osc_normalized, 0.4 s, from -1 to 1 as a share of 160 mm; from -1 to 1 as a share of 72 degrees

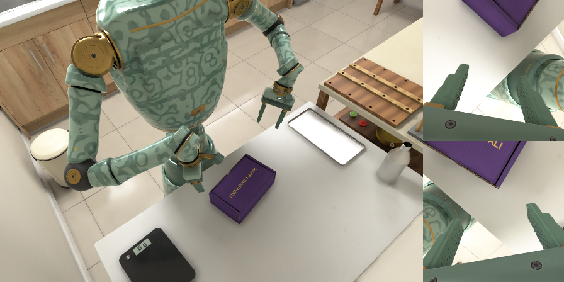R 326 -128 194, -3 17 -98, 82 -56 -13, 82. L 274 222 161, 8 -49 -87, -77 -58 25, 62. Base. Camera 801 -361 1001, -54 33 -77, 59 80 -7

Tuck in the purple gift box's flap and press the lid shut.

done
